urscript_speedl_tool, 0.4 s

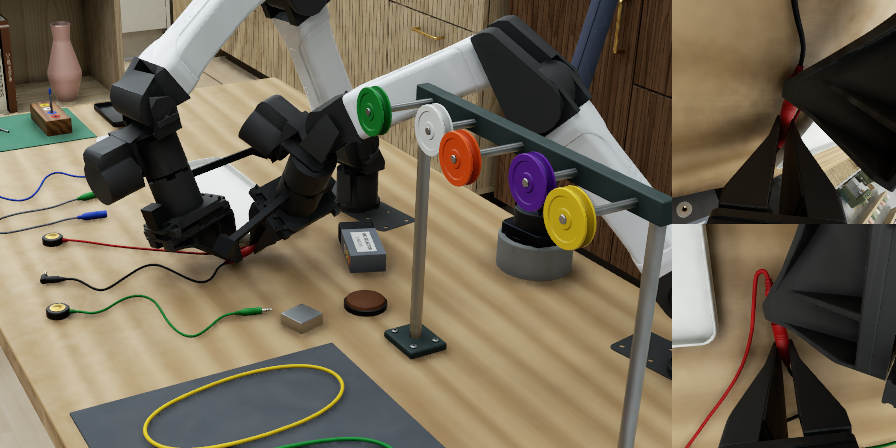R -127 630 1316, 32 95 -3, 61 -23 -75, 10. L -98 626 1335, -23 77 59, -60 -59 54, 8. Camera 645, 1 41 91, 100 -1 0

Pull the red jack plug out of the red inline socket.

speedl(in_tool([0.000, 0.000, 0.000, 0.00, 0.00, 0.00]), a=5) # right
rq_move(255) # right
speedl(in_tool([0.000, -0.001, 0.000, -0.05, 0.00, 0.01]), a=5) # left
rq_move(255) # left
